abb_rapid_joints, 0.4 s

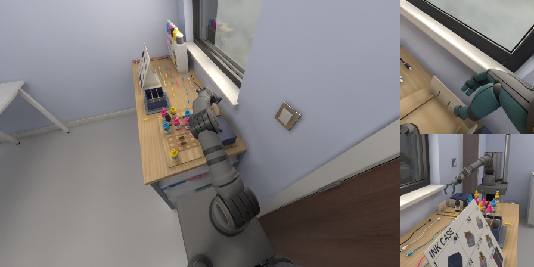R joints -10 57 -37 65 -12 33 87, 670 -200 136, 34 -5 -94, 23 -97 13, 30, tips 12 18 104, 20 60 105, 6 61 105. Torso joints 543. Base. Camera 12 133 710, 59 -21 -78, -33 -94 0
MoveAbsJ [-10.0,56.9,-36.8,64.8,-11.7,32.6,86.9], vmax, fine, tool0;
g_MoveTo 30.0;
Set_thumb [12.3,18.2,104.0];
Set_index [20.4,60.4,104.7];
Set_middle [5.8,61.2,105.0];
Set_torso [543.4];
Set_base [0.0,0.0,0.0];

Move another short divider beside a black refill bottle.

MoveAbsJ [-7.3,71.2,-43.0,51.6,-9.2,38.0,103.5], vmax, fine, tool0;
g_MoveTo 29.6;
Set_thumb [12.5,18.3,104.0];
Set_index [20.3,59.5,104.7];
Set_middle [5.8,61.3,105.0];
